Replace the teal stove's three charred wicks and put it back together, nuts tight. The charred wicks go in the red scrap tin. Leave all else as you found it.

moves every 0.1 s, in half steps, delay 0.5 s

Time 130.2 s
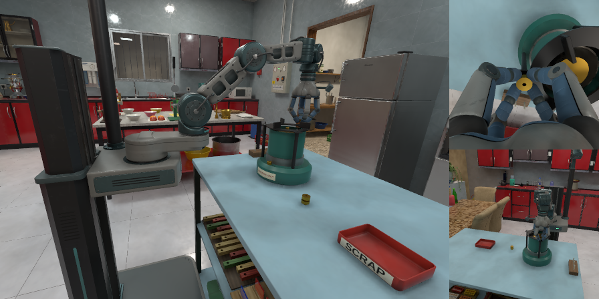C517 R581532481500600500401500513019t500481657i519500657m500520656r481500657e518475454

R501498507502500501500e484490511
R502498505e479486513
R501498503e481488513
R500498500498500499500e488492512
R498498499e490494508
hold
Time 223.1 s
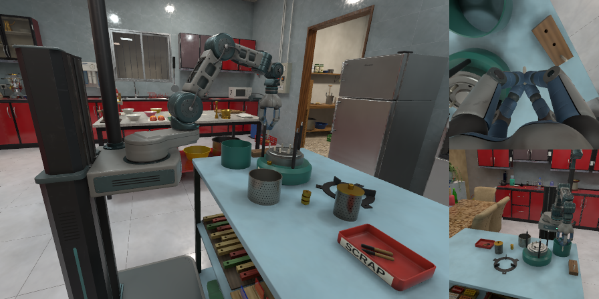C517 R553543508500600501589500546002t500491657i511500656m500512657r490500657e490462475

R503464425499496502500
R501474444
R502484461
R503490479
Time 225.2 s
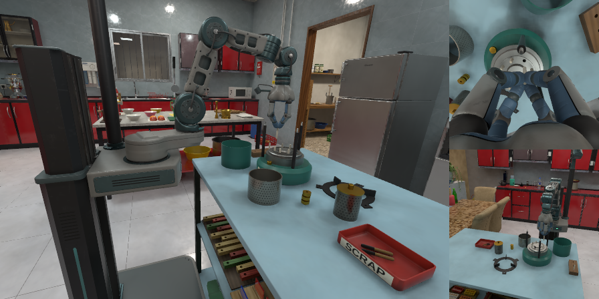C517 R554540475499600500586500551002t500490657i511500656m500511657r490500657e486457460

hold
hold
R498502499
R499504497
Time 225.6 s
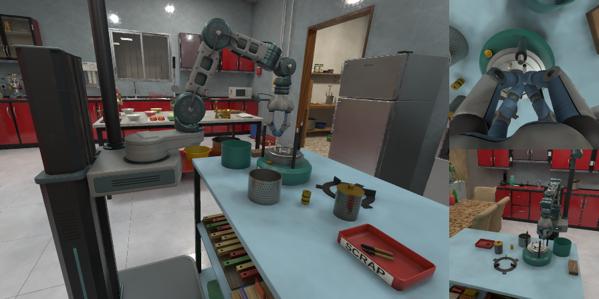C517 R554545475500600500586500551002t500490657i511500656m500511657r490500657e487457460

R501506498
R501508498
R500510500
R500510500
R500510500
R500510500
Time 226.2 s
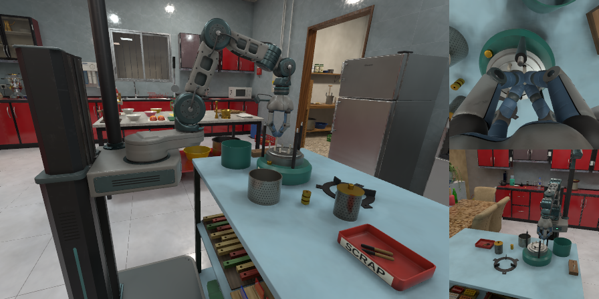C517 R554546475500600500586500551002t500490657i511500656m500511657r490500657e487457460

R500512500
R500512500
R500510500
R499510502
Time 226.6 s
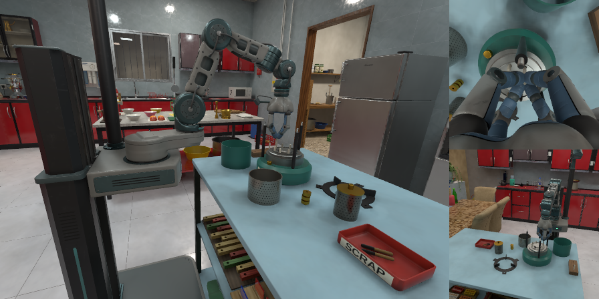C517 R554548475500600500586500551002t500490657i511500656m500511657r490500657e488458460

R499512502
R500512500i480501488m501480488r519501489
R500510500
R500510500
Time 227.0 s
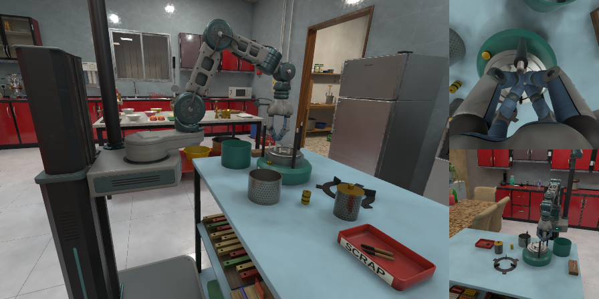C517 R554550475500600500586500551002t500490657i511500656m500511657r490500657e489458460

R500510500
R500512500
R500512500
R500512500i480501487m501480487r519501488
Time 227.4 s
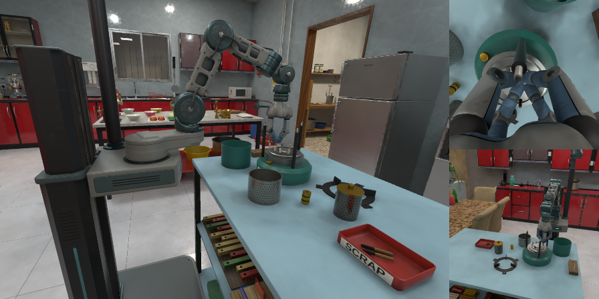C517 R554553475500600500586500551002t500490657i511500656m500511657r490500657e490458461

R500510500i480501487m501480487r519501488
R500510500i480501487m501480487r519501488
Ri481501488m501480488r519501488
Ri481501488m501480488r519501488
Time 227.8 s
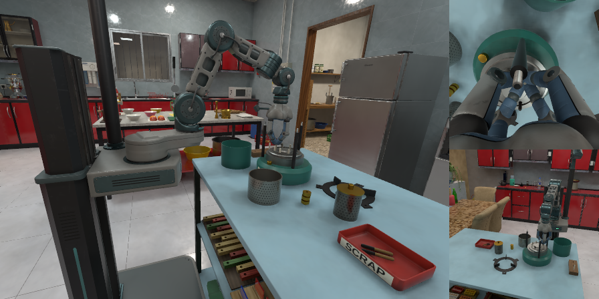C517 R554555475500600500586500551002t500490657i511500656m500511657r490500657e491459461

Ri481501488m501480488r519501489
Ri480501487m501480487r519501488
Ri480501487m501480487r519501488
Rt500506497i490501495m501490495r510501495
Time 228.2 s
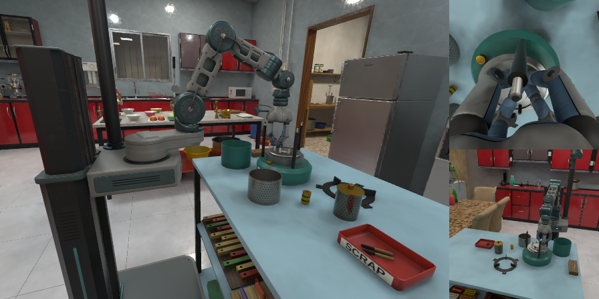C517 R554557475500600500586500551002t500490657i511500656m500511657r490500657e491459461

Rt500501500i501500500m500500501r501500500
Rt500498500i502500500m500502500r498500500
Rt500496500i504500500m500504500r496500500
Rt500496499i503500499m500504499r496500499
hold
Rt500497500i501500500m500501500r497500500
Ri501500501
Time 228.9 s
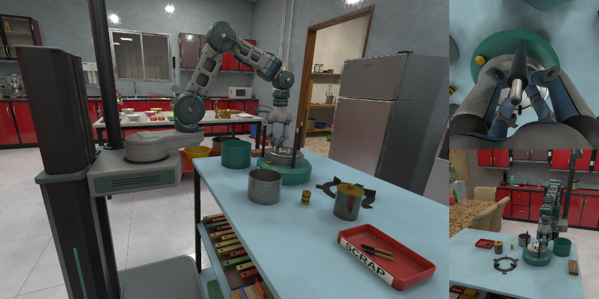C517 R554557475500600500586500551004t500490658i513500657m500513658r489500658e491459461

hold
Rt500499500r499500500
hold
hold
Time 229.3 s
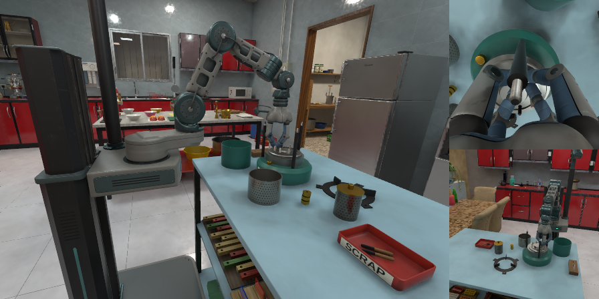C517 R554557475500600500586500551013t500485657i516500656m500517657r485500657e491459461

R500490500m500501500
R500478500
R503460499
R509446495500502500500
R522436490500504500500
R538434484500506500500
